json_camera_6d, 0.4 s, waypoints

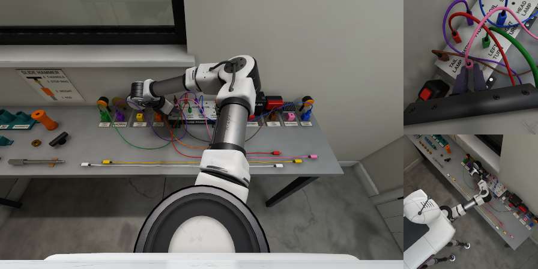R -127 -119 792, 41 13 90, 71 58 -41, 13. Base. Head 0 55. Camera 1449, 0 -57 -82
{"arm": {"position": [-0.127, -0.119, 0.792], "rotation": [0.577, -0.804, -0.142, 0.708, 0.579, -0.405], "gripper": 0.013}, "base": [0.000, 0.000, 0.000], "head": [0.000, 0.959]}

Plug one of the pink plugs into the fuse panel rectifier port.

{"arm": {"position": [-0.127, -0.115, 0.797], "rotation": [0.577, -0.805, -0.140, 0.708, 0.578, -0.405], "gripper": 0.000}, "base": [0.000, 0.000, 0.000], "head": [-0.002, 0.959]}
